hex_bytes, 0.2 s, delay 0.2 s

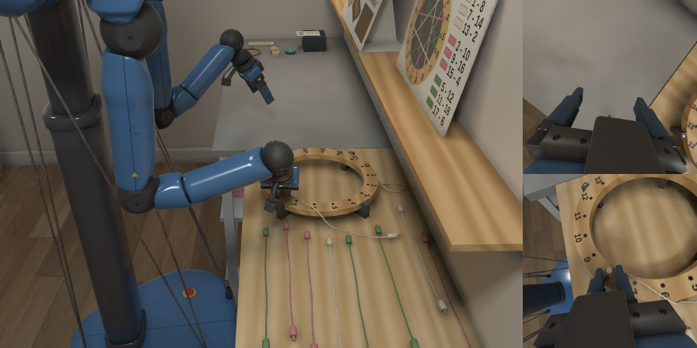R 37 751 1115, 6 80 60, 99 0 -11, 23. L -14 675 1588, 40 89 24, 47 3 -88, 94. Base. Camera 1578, -1 53 85, 100 2 0

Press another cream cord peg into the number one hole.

7FE813723777817826B99800800800800800800000800800800
